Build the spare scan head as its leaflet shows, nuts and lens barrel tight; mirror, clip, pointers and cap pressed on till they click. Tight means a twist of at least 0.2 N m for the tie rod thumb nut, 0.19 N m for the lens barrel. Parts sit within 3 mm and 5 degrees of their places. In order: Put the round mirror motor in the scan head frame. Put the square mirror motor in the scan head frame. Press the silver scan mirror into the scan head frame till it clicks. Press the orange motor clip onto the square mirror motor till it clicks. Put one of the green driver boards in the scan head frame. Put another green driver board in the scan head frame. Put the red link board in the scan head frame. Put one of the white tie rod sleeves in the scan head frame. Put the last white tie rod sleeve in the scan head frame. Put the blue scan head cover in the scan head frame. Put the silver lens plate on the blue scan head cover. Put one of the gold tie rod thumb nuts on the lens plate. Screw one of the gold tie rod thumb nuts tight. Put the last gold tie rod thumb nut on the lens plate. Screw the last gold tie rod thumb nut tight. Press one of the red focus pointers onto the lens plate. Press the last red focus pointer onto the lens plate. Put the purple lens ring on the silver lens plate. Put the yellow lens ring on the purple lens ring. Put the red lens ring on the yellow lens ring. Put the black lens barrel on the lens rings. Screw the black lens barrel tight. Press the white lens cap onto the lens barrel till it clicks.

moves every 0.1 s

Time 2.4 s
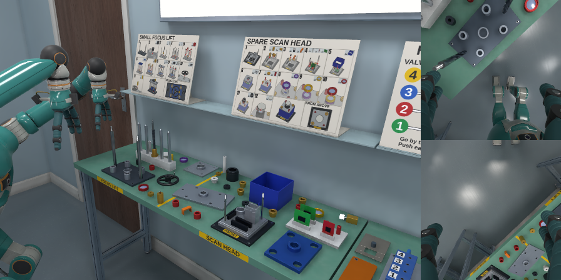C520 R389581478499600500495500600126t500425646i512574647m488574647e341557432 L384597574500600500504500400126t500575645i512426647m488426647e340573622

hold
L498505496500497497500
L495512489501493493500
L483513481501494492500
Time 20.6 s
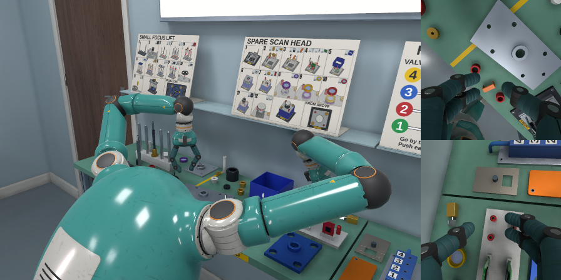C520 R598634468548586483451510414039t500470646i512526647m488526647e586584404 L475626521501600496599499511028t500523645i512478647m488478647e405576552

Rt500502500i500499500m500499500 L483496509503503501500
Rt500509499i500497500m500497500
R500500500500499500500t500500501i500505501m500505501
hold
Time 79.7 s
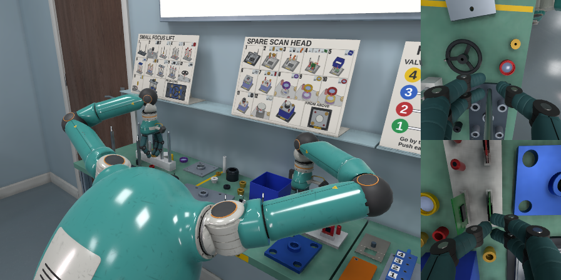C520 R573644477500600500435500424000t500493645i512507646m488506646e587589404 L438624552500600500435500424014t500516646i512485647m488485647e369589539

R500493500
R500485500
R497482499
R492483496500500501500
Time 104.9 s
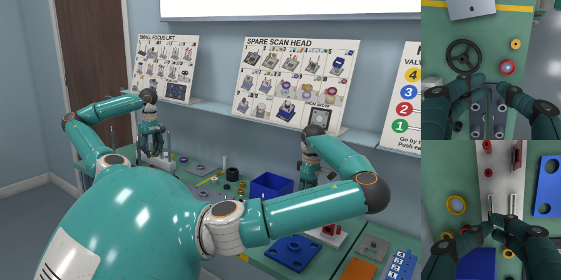C520 R581638483506600505436507424000t500493645i512507647m488508646e587589406 L438624552500600500435500424014t500516646i512485647m488485647e369589539

R474484491497497497500
R461483486496496496500
R452482482496496497500
R447481479496496499500e494483504
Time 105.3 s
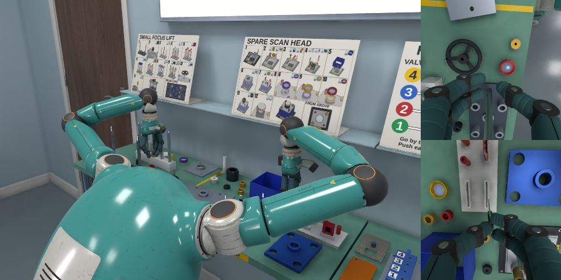C520 R564630476511599500440506420000t500493645i512507647m488508646e586585408 L438624552500600500435500424014t500516646i512485647m488485647e369589539

R447482478497496500500
R446482477498497502500
R446482477498497503500
R447489482500499506500
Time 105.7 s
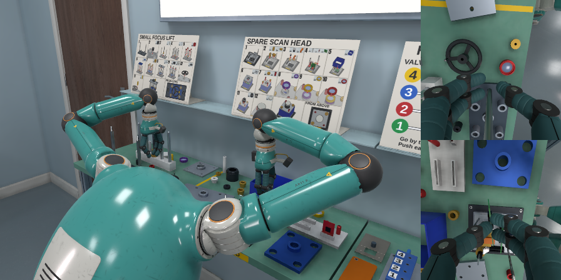C520 R541623467509600498444504417000t500493645i512507647m488508646e583578411 L438624552500600500435500424014t500516646i512485647m488485647e369589539

R449501490503503510500e496491505
R459513498506506513500
R473521505507508513500
R486525507506506511500
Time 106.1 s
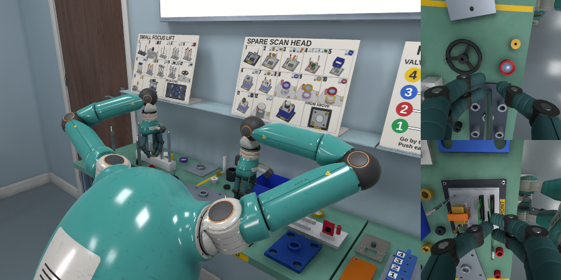C520 R526627466495600506438502422000t500493645i512507647m488508646e583577412 L438624552500600500435500424014t500516646i512485647m488485647e369589539

R493525505504504507500
R497518502
R499508501
hold
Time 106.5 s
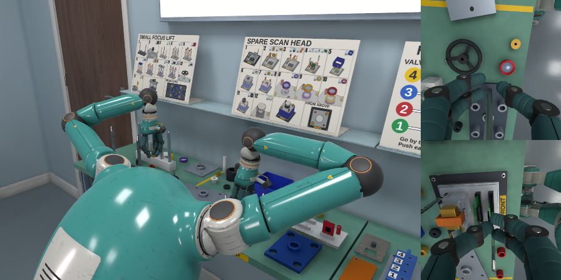C520 R524635468490599510435501424000t500493645i512507647m488508646e584580411 L438624552500600500435500424014t500516646i512485647m488485647e369589539

hold
R500500500499500501500
R500502500496502502500
R501504501493503502500
R501505501495502501500t500512495m500490496
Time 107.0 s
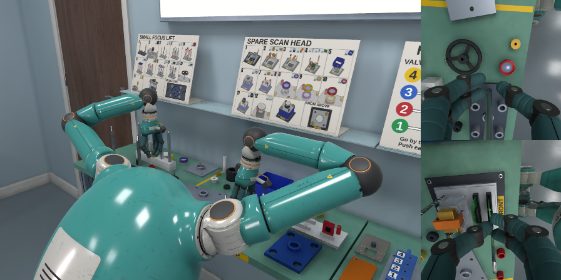C520 R524636468488599504433495426000t500493645i512507647m488508646e584581413 L438624552500600500435500424014t500516646i512485647m488485647e369589539

R500505500
R501503498
R502502498499500500500
R500501500498500498500
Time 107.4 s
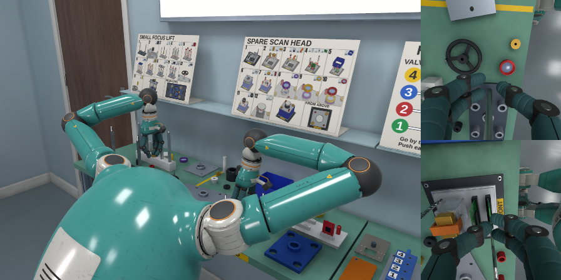C520 R524637467487599503433494426000t500494645i512507647m488508646e585582413 L438624552500600500435500424014t500516646i512485647m488485647e369589539

R498501502496500495500
R496502504494500493500
R496503504494500493500e491490525
R497504503496500495500
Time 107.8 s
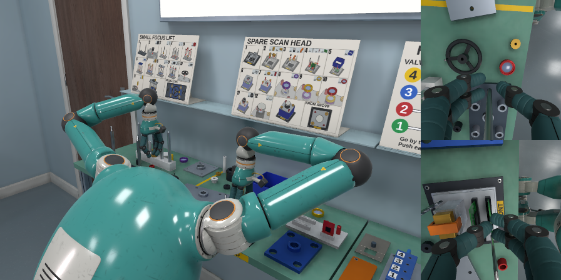C520 R523638468496600495432493427000t500494645i512507647m488508646e582579422 L438624552500600500435500424014t500516646i512485647m488485647e369589539

R498504501
R499505500
R500506500
R500506500
